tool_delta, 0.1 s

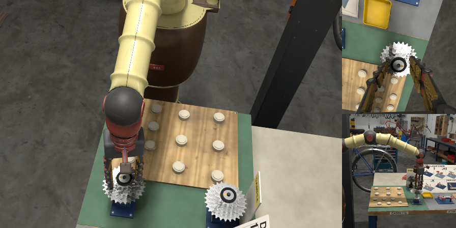R -38 868 495, 0 100 0, -99 0 -16, 57. Base. Camera 1023, 8 77 63, 100 -10 0

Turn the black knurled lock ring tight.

R497499476500500500540 B500500500
